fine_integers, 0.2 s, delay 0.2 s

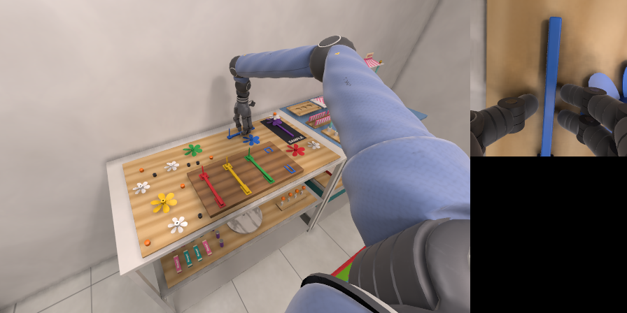R 944 -516 31, 0 0 -100, -99 -10 0, 21, tips 0 -22 176, 15 21 178, -15 21 178. Base. Head -28 41. Camera 132 -46 659, 66 -35 -66, -47 -89 0
94440,-51603,3103,23305,-21035,4,2116,0,-2248,17626,1517,2146,17771,-1517,2091,17769,0,0,0,-4841,7181

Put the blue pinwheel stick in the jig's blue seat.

94405,-51602,3073,23296,-21017,-8,702,0,-1640,17670,1517,1354,17820,-1517,1298,17817,-5,-4,0,-4833,7184
